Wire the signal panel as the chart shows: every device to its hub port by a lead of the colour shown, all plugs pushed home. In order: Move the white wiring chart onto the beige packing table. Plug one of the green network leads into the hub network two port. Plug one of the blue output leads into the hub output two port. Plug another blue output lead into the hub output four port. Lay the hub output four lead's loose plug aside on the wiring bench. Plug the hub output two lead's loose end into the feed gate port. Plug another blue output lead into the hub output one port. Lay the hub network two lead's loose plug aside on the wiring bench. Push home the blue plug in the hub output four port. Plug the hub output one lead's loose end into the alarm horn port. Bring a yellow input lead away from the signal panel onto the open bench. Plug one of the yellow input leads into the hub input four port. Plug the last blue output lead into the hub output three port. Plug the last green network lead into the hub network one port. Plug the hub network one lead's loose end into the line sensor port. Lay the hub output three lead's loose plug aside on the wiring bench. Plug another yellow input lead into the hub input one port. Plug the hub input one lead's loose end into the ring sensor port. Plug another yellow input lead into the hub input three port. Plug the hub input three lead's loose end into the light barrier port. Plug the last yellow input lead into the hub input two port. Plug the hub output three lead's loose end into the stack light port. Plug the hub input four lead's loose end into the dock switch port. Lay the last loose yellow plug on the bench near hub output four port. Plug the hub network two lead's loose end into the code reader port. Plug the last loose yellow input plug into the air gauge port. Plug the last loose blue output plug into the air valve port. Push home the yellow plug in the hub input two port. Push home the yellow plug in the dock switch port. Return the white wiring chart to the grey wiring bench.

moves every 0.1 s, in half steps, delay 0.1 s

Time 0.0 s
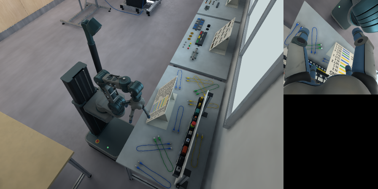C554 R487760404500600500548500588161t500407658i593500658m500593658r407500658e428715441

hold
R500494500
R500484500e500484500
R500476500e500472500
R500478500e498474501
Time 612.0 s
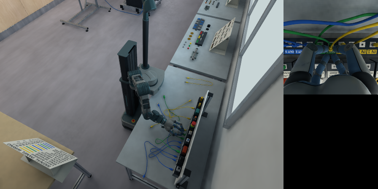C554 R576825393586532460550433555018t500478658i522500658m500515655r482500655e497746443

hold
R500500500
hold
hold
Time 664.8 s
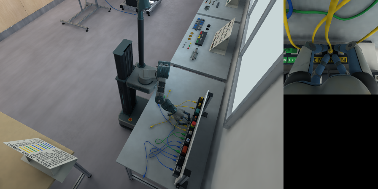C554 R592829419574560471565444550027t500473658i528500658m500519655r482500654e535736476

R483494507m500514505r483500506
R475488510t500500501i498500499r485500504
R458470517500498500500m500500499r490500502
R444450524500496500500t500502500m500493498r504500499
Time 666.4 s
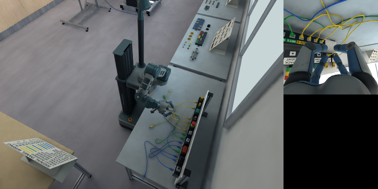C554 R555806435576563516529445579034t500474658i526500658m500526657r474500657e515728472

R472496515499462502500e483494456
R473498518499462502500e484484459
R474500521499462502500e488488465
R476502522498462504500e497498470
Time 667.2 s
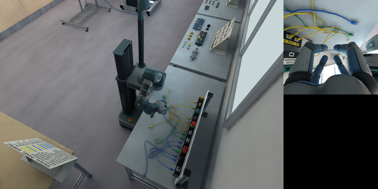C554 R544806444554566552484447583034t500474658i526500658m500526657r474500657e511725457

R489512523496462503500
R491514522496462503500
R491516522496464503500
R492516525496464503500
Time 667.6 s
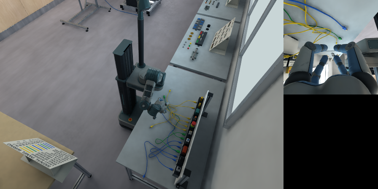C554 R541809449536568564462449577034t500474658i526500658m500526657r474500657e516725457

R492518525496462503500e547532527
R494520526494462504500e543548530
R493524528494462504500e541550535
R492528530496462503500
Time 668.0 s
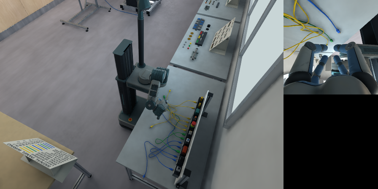C554 R539813455517570569443450565034t500474658i526500658m500526657r474500657e525731462

R494530530497462501500
R494532530496462500500
R492536534495462502500e525554545
R492538534495462502500e523554553
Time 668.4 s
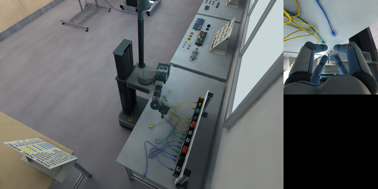C554 R537819461498572569427452548034t500474658i526500658m500526657r474500657e531742469

R493540537497462501500e520552554
R492540534498466499500e511554554
R496526522498480499500e505532536
R498508508497492501500
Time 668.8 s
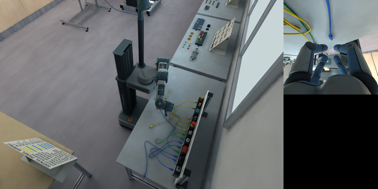C554 R534828469480574564416453528034t500474658i526500658m500526657r474500657e535753480

hold
hold
R501514503512500503500
R500530504521502508500
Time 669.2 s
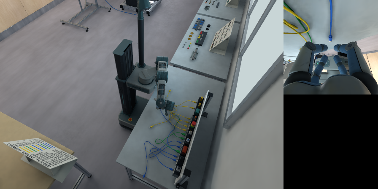C554 R534829470477574563416453526034t500474658i526500658m500526657r474500657e535755482

R499538502524502510500
R499534502522500509500
R499530502513500504500
R502524501
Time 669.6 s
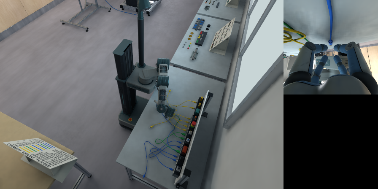C554 R534835471474562574419444518034t500474658i526500658m500526657r474500657e537762473

R501516503
R500510500t500505500i495500500m500495500r505500500
R501508498
R501506498t500505500i495500500r505500500
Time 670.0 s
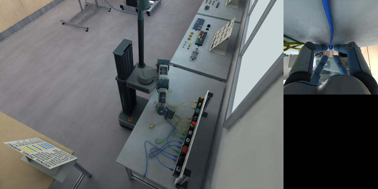C554 R534839471474560575419443517032t500475657i525500658m500526657r474500657e538766471

R501506498t500505500i495500500m500495500r505500500
R501506498t500499500i501500500m500495500r505500500
R501506498t500501500i499500500m500499500r501500500
Rt500503498i495500497m500496497r504500497
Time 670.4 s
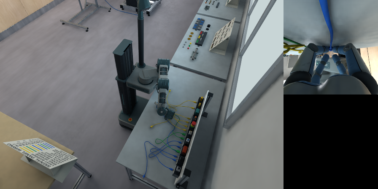C554 R534840470473560575419443517020t500480658i520500657m500519657r481500658e538767471

Rt500504498i493500497m500495497r506500497
Rt500504498r505500497
hold
hold
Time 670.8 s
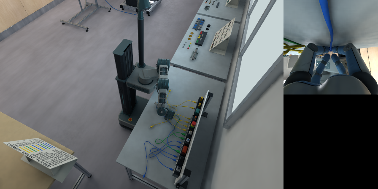C554 R534840470473560575419443517015t500481657i519500657m500515655r486500655e538767471

hold
R501500498
R501496498
R500492500
R500490500t500503499i495500498m500502501r498500501
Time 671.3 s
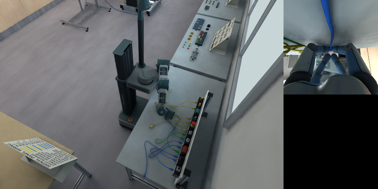C554 R534840470474560575419443517014t500481657i519500657m500514655r487500654e538767471

R499482502500502500500t500502499i496500498m500503501r497500501
R499472502500504500500
R503456499500510500500
R508442493500516500500t500503499
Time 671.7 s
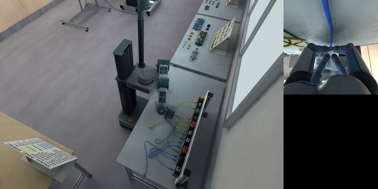C554 R534836470475561575419444518017t500480657i520500657m500516655r485500655e537762471

R514436485500524500500
R519436480500532500500
R520442477500538500500i495500498m500499500r501500500
R522446473501540498500t500504499i494500498r502500500
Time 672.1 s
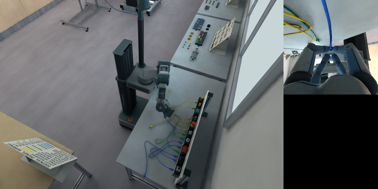C554 R537823468487561578424444532018t500480657i520500657m500517656r484500655e536747469

R523450471501540498500t500504498i493500497m500498499r502500499e456430440
R521454470500540500500t500505498i492500497m500497499r503500499e448438441
R521456470501540498500e444444450
R523458471501540498500e440452455
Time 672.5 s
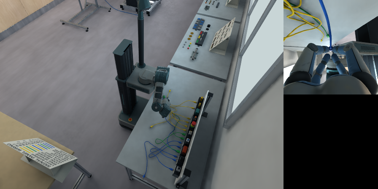C554 R543812462509562578436444552016t500481657i519500657m500515655r486500655e529731459

R521462470501540498500e437464460
R519466469503540499500e440480473
R519470471504540497500e445486484
R519474471502540496500e454486493
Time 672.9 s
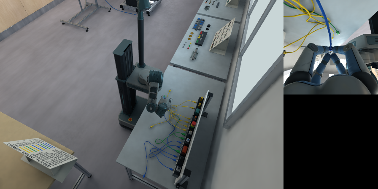C554 R548804455530563572453444568014t500481657i519500657m500514655r487500654e518723452

R518478469502540496500e461486503
R517480470502540496500e469488509
R515484469501540498500e476488513
R513486469501540498500i494500497m500501500r499500500
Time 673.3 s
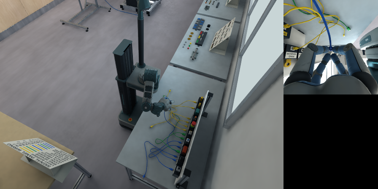C554 R553799449550561561473444578014t500481657i519500657m500514655r487500654e510720453

R512490466501538498500t500503499i494500498r498500501
R513492464501538498500i496500498m500503501r497500501
R511496463501538498500
R509498464501538498500
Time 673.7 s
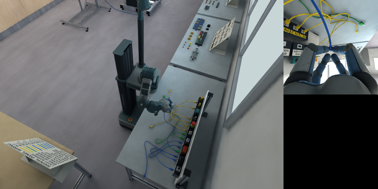C554 R556797441566560545496444582015t500480657i519500657m500515655r486500655e507718457

R507502463501538498500i495500498
R507504463501538498500
R504508464499538497500
R502510463499538497500
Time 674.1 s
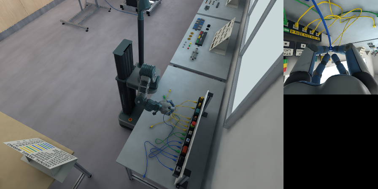C554 R558797432577559525518443580017t500481657i520500657m500516655r484500655e505716460

R502512463500538496500
R504516460500538496500i494500498m500499500r501500500
R506520456500538496500t500504498
R508522453499536493500i493500497m500498499r502500499
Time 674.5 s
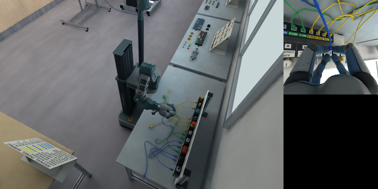C554 R559800423582557503538442572017t500481657i520500657m500516655r484500655e505715463

R511530445498536490500t500505498i492500497m500497499r503500499
R514536440496534485500
R517538442494530479500
R522536446492528476500
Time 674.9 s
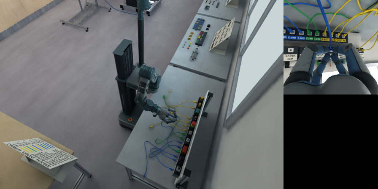C554 R561806411585550481550439561014t500481657i519500657m500514655r487500654e503719457

R527540449491526473500
R530544452488522474500
R534546459491514482500
R538544467495508491500
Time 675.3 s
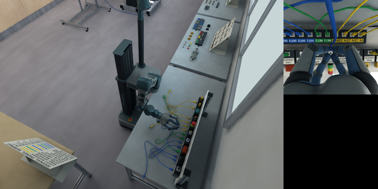C554 R567814399587532463549433556013t500481657i519500657m500513655r488500654e499735442

R536536480498504495500
R528526489
R513514495i493500497m500501500r499500500
Rt500503499i495500498m500503501r497500501
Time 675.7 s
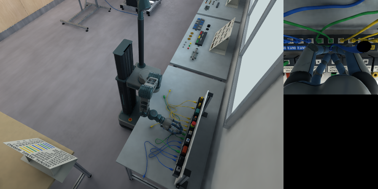C554 R573822394587527459547432555013t500481657i519500657m500513655r488500654e503746435

R502500501
R502500501
hold
hold
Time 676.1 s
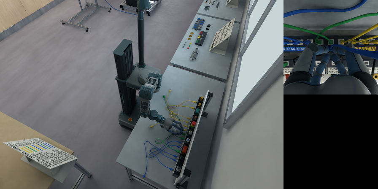C554 R574823394587527459547432555016t500480657i519500658m500516655r485500655e503747435

R503504499497496501500
R505510498496492500500i495500498
R504510497t500502499i497500498m500502501r498500501
R503506499t500499500i500500499m500504502r495500502
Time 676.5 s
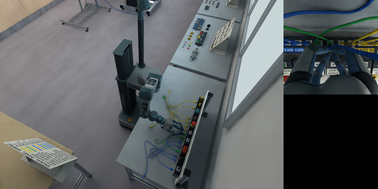C554 R575824394588527462546433558017t500480657i519500658m500516655r485500655e503748434

R503502499t500498500i502500500m500506502r494500502
R503502499t500498500i502500500r495500502
R503504499i502500500
R503504499t500499500
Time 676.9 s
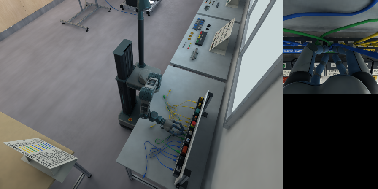C554 R575824393588526462546433558024t500478657i521500657m500521657r479500657e503749434

Ri501500500r499500500
hold
hold
hold
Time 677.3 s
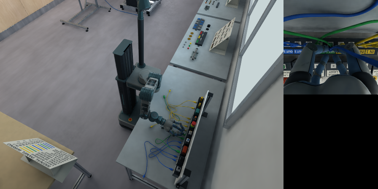C554 R576825393588527462545433558026t500477657i523500658m500522658r478500657e504750433

hold
hold
hold
Ri499500500
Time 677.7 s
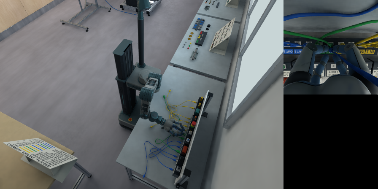C554 R576825393588527462545433558026t500477657i523500658m500522658r478500657e504750433

hold
hold
hold
hold
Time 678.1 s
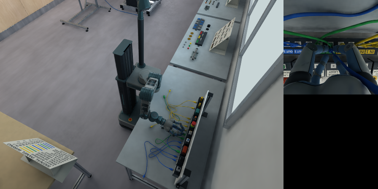C554 R576825393588527462545433558026t500477657i522500658m500522658r478500657e504750433

Rt500502500i497500500m500497500r502500500
Rt500505500i495500500m500495500r505500500
hold
Rt500502498i497500498m500497498r503500498
Rt500504497i492500495m500494496r505500496
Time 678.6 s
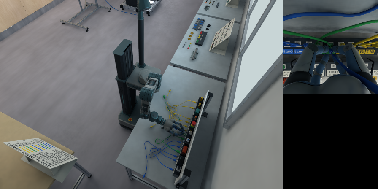C554 R576825393588527462545433558019t500480658i520500658m500518658r482500658e504750433

Rr505500497
Rt500504499i493500497m500494498r505500498
R497496501i496500499m500497499
R492488503t500501500i497500500m500499500r502500500
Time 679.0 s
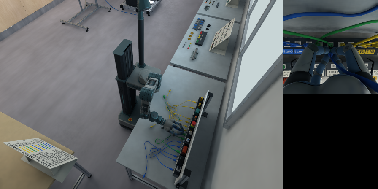C554 R576825393588527462545433558012t500483656i515500655m500514654r485500655e504750433

R482474509
R472458515501498503500i497500499r502500499
R469440518505496513500
R474424521509492522500t500502499i496500498m500498499r503500498
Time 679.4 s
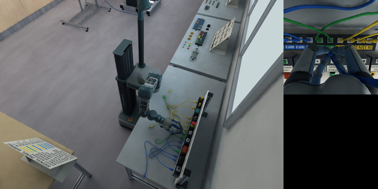C554 R572820395588527462546433558012t500483656i515500656m500514655r485500656e501744436

R496426518512490530500t500503499i495500498m500497499r504500498
R518444509513490533500i494500497m500496498r505500497
R536468495513490528500r505500498
R542490487509494522500
